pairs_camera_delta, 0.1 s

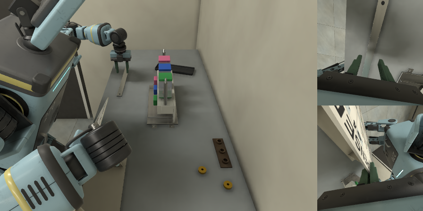R -178 119 579, -41 22 89, -87 -39 -30, 3. L -213 -205 1297, 0 80 60, 100 1 -2, 48. Base. Camera 690, 0 -80 -60

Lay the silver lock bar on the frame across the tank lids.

R: position x=+0 y=+0 z=+0 rotation rx=+0.0 ry=-0.1 rz=+0.0 grip=-3 | L: position x=+0 y=+25 z=+20 rotation rx=+0.0 ry=+0.1 rz=-0.1 | base forward=+0 left=+0 turn_left=+0.0
